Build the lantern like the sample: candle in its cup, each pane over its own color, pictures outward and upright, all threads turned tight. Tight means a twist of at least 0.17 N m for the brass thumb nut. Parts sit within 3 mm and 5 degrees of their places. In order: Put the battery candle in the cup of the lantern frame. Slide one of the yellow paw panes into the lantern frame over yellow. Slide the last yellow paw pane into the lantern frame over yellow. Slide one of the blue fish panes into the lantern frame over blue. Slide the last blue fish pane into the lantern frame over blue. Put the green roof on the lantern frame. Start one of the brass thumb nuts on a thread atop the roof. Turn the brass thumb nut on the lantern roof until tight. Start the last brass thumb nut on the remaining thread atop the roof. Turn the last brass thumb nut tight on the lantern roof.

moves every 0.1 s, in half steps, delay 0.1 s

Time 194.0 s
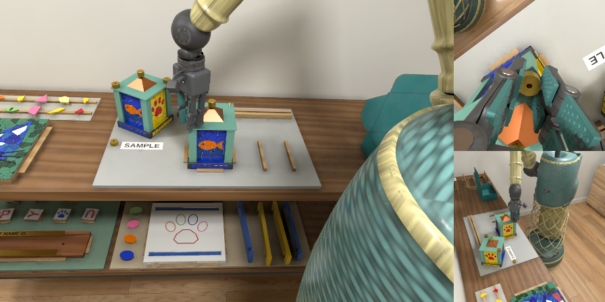C540 R485622422500600500432500574020e563477394

hold
R500502500502492499513e506502511
R502500499500484500500e516506525
R502496499500474500500e528508541
R500492500500462500500e540516563
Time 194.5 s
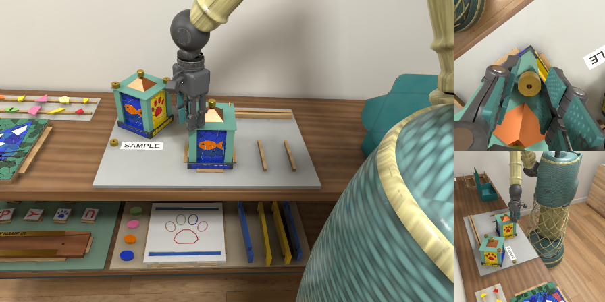C540 R485622422500600501429500571033e565477396

R499494498500442500500e546526578
R500498500500426500500
R500500500500412500500
R499498498500402500500
R500500500500396500500
